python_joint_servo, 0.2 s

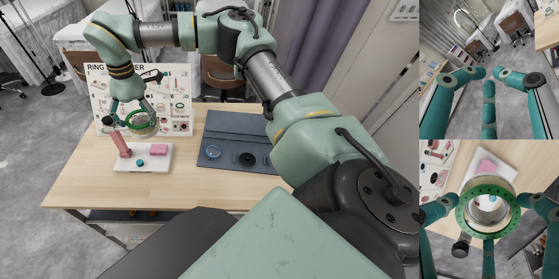R joints 99 30 -96 85 -117 108 61, 556 -164 1026, 0 0 -100, -76 65 -1, 85, tips 0 -52 147, 43 24 146, -44 24 146. L joints -48 29 81 132 -77 61 -159, 256 475 1121, 96 -27 -10, -28 -94 -18, 12, tips 0 14 147, 12 -7 146, -13 -7 146. Torso joints 390. Base. Head -40 49. Camera 83 -49 1422, 50 -42 -75, -64 -77 0
right.servo_j([1.731, 0.525, -1.679, 1.489, -2.041, 1.886, 1.063])
right.gripper.move(0.085)
right.move_thumb(0.000, -0.052, 0.147)
right.move_index(0.043, 0.024, 0.146)
right.move_middle(-0.044, 0.024, 0.146)
left.servo_j([-0.840, 0.501, 1.405, 2.297, -1.340, 1.070, -2.769])
left.gripper.move(0.012)
left.move_thumb(0.000, 0.014, 0.147)
left.move_index(0.012, -0.007, 0.146)
left.move_middle(-0.013, -0.007, 0.146)
torso.move(0.390)
base.move(0.000, 0.000, 0.000)
head.move(-0.697, 0.851)

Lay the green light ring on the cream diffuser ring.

right.servo_j([1.729, 0.526, -1.682, 1.493, -2.049, 1.882, 1.069])
right.gripper.move(0.070)
right.move_thumb(0.000, -0.046, 0.146)
right.move_index(0.032, 0.019, 0.145)
right.move_middle(-0.032, 0.019, 0.145)
left.move_middle(-0.012, -0.007, 0.146)
